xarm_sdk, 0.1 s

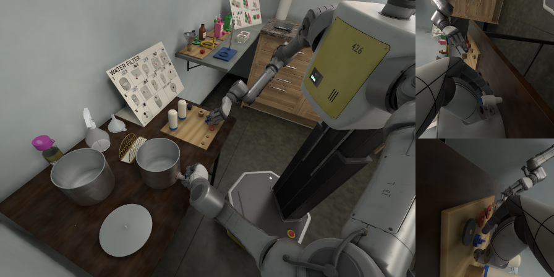R 427 -276 27, 82 -3 -57, 4 100 0, 19, tips 15 26 134, 16 76 136, 7 47 80, -11 44 71. L 560 94 45, 58 -36 -73, 53 85 0, 14, tips 16 -35 134, 26 -67 135, 7 -65 135, -11 -47 60. Base. Camera 572 485 710, -13 -67 -73, -99 10 9
right.set_servo_cartesian([426.7, -275.7, 27.3, 179.6, 55.1, 177.1])
right.set_gripper_position(153)
right.move_thumb(14.6, 26.4, 134.0)
right.move_index(16.4, 75.6, 135.8)
right.move_middle(6.7, 47.1, 79.7)
right.move_ring(-11.0, 43.7, 70.8)
left.set_servo_cartesian([559.8, 94.5, 45.3, -179.7, 43.3, 148.3])
left.set_gripper_position(118)
left.move_thumb(16.0, -35.3, 134.3)
left.move_index(26.5, -66.8, 135.0)
left.move_middle(6.7, -64.8, 134.8)
left.move_ring(-10.9, -46.8, 60.4)
base.move(0.0, 0.0, 0.0)

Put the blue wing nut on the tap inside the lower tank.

right.set_servo_cartesian([426.9, -275.3, 23.3, 179.7, 55.0, 177.2])
right.set_gripper_position(149)
right.move_thumb(14.9, 26.2, 134.0)
right.move_index(16.3, 75.1, 135.8)
right.move_middle(6.6, 46.5, 79.3)
right.move_ring(-11.0, 43.6, 70.2)
left.set_servo_cartesian([560.0, 94.4, 45.1, -179.7, 43.3, 148.3])
left.set_gripper_position(3)
left.move_thumb(15.0, -54.2, 128.2)
left.move_index(23.7, -54.7, 130.9)
left.move_middle(6.4, -58.8, 132.7)
